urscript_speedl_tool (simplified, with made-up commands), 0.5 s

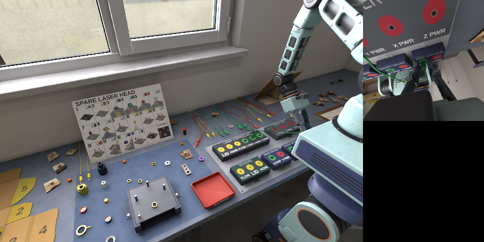R 554 533 631, 30 70 -65, 91 -2 40, 24. Base. Camera 587, -2 57 82, 100 4 0

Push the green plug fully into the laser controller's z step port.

speedl(in_tool([-0.011, -0.010, -0.050, 0.00, 0.00, 0.00]), a=5)
rq_move(211)
set_base([0.000, 0.000, 0.000])
